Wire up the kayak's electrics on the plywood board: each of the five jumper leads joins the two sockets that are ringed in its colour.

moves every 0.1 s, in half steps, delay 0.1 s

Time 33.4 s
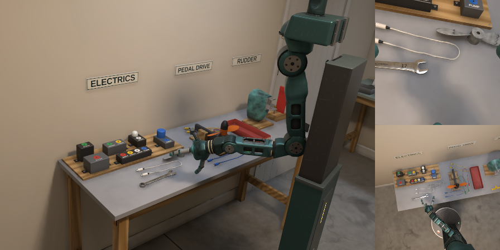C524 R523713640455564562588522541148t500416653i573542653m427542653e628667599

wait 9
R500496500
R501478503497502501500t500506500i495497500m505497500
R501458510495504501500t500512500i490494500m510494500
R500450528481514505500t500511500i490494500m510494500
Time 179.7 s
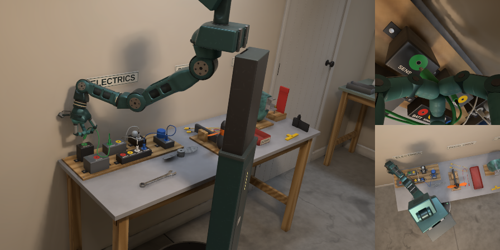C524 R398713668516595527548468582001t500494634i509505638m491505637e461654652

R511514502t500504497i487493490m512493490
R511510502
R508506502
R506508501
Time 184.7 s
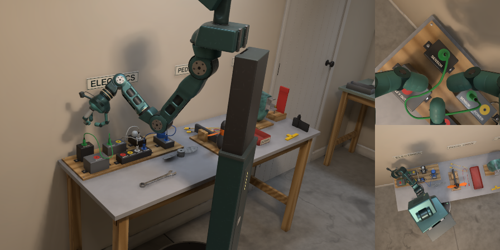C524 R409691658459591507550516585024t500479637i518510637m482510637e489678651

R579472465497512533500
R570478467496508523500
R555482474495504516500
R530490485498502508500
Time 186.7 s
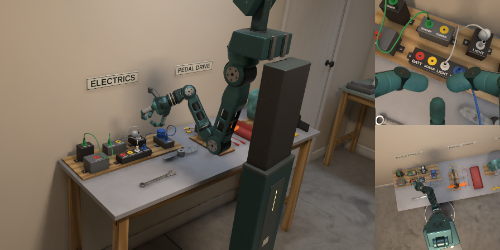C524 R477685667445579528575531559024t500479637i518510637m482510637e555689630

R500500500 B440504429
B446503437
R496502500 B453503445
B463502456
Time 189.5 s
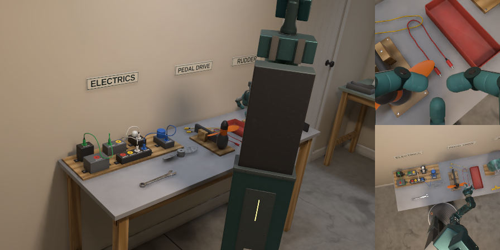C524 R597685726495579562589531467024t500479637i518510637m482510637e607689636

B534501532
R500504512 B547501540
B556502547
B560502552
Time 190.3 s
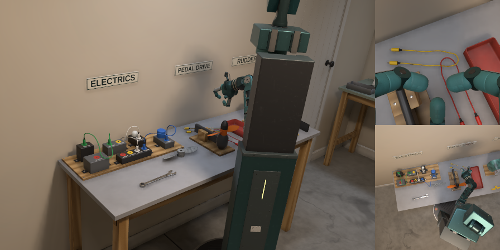C524 R567685762479579558595531492024t500479637i518510637m482510637e601689676

B529501526
R503496495 B515500515
hold
hold
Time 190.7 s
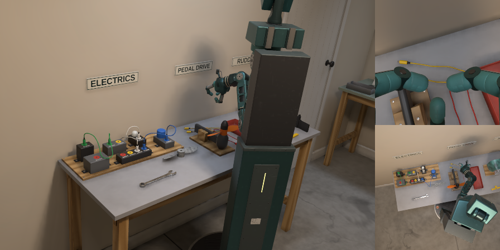C524 R558685771476579556595531498024t500479637i518510637m482510637e597689689

hold
hold
hold
B500500500
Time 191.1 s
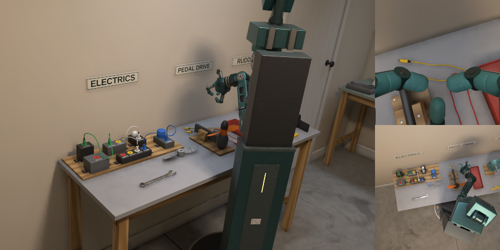C524 R558684770476579557595531498024t500479637i518510637m482510637e597689689

R500498500e499506506
Re498514515
Re497522521
Re495526527
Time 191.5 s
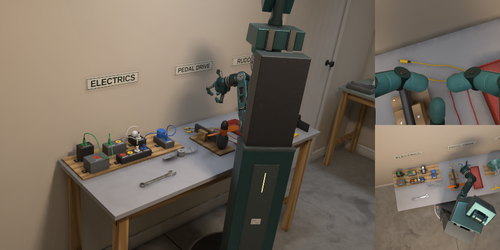C524 R559684770476579557595531498024t500479637i518510637m482510637e597691691

Re496526530
R500500500e495524527
Re496520523
R501500498
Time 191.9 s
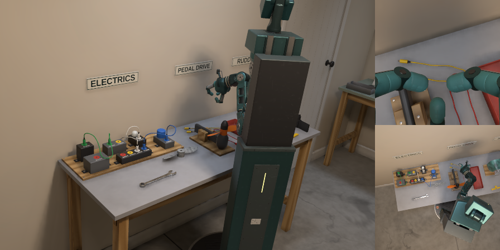C524 R558685770476579557595531498024t500479637i518510637m482510637e596696695

R500500500
hold
hold
hold
R489502507496496500500
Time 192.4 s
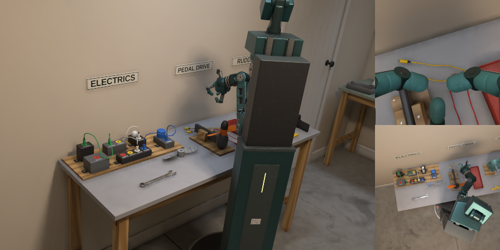C524 R558684770476579557595531498024t500479637i518510637m482510637e596697697

R475510515491490499500
R462540524485480498500
R456572527479470499500
R455588529476466505500
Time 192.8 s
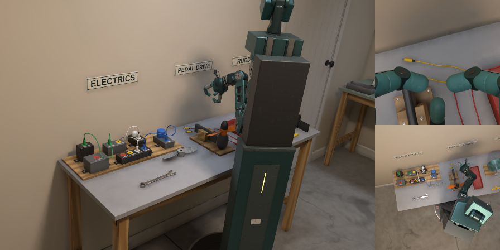C524 R552691774471583547595530506024t500479637i518510637m482510637e594695703

R458590528474466508500
R459590527471468513500
R459588527469470517500
R461582523466478517500
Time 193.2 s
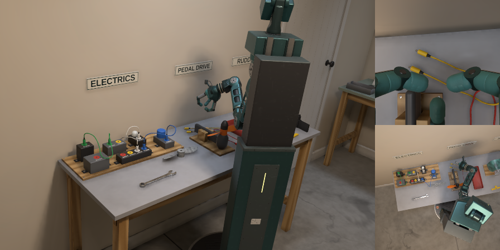C524 R542710779456588520589540522024t500479637i518510637m482510637e593691712

R461578519466486515500
R464572514469492509500
R466564506475498506500
R472552500482502503500
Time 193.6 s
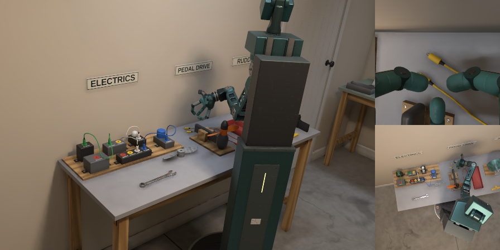C524 R535724782447585497583552521024t500479637i518510637m482510637e591685722

R479540497
R488524497497502498500
hold
hold
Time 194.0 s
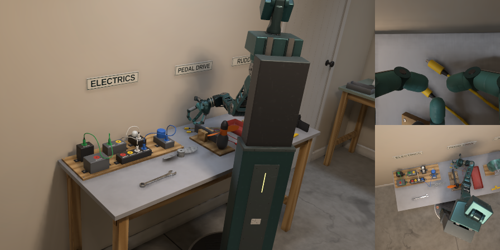C524 R530733781446584490582555515024t500479637i518510637m482510637e588682726

R497504498
R482520494500498500500
R466536491
R469538493502498501500
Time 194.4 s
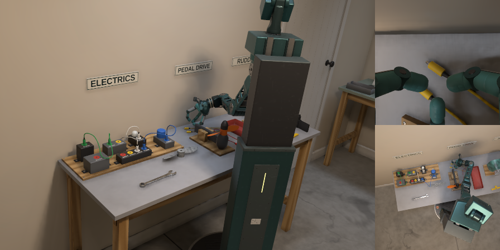C524 R528735781447584490583554515024t500479637i518510637m482510637e588681727

R483530497
R496520500
R500514500
R500506500
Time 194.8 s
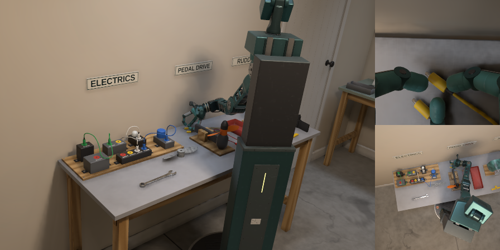C524 R524742780446584490582555516024t500479637i518510637m482510637e585679729

R500502500t500503500i497499500m503499500
R500506500t500505500i496497500m504497500
R500510500i496497500m504497500
R500508500t500504500i495497500m505497500
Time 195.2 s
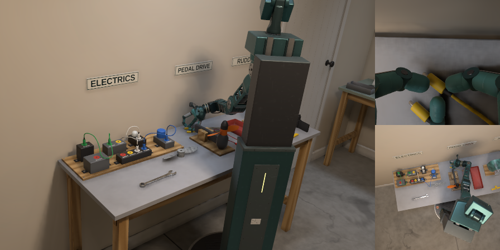C524 R524743780446584490582555516020t500482637i516509637m484509637e585678730

Rt500504500i496497500m504498500
Rt500504500i496497500m504498500
Rt500502499i497498498m503498498
Rt500502498i495497496m505497496
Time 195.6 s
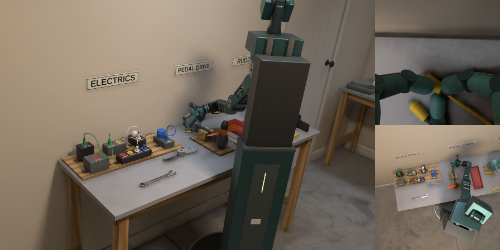C524 R524743780446584490582555516011t500486637i512507638m488507637e584677731

hold
hold
R499502497m503498498
R501488498
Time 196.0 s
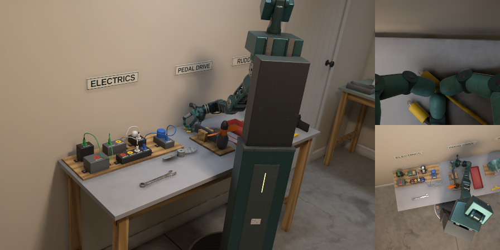C524 R524743780446584490582555516007t500488635i511506636m490506635e584677731

R501474498t500501499i495497496m504498497
R500468500t500503499i495497496m505497497
R500472500i494496496m506496496
R500476500t500503499i493496495
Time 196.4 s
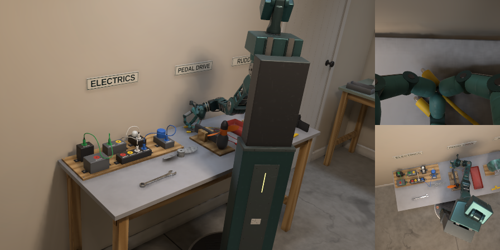C524 R524738780446584490582554516005t500489634i510506635m490506635e585681727

R500478500t500503499i492495495m508495495
Rt500504498i491495494m509495494
R500496500t500504498i490495493m510494493
Rt500503499i490494492m510494492
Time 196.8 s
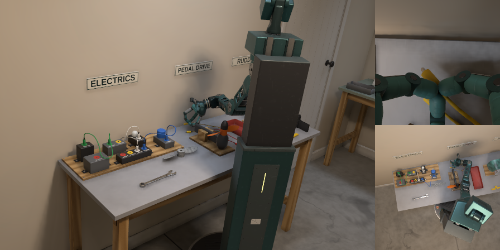C524 R524735780446584490582555516003t500492633i509505636m491505636e586681726

Rt500503499i489494492m511494492
R501496498t500504499i488493491m512493491
R507478492t500504498i487493490m513493490
R515458486502498501500t500503498i488493491m512493491
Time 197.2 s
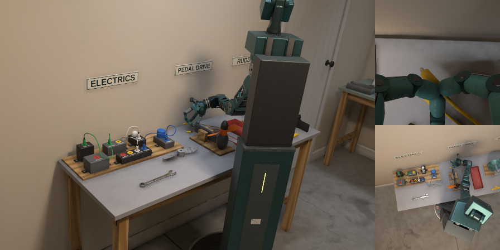C524 R524734780446584490582555516001t500494633i509505637m491505636e586682725

R534432483509492505500t500502499i489494492m511494492
R551416484514490508500i490494493m510494493
R569416494518494506500t500501500i491495494m509495494
R578420506521502501500
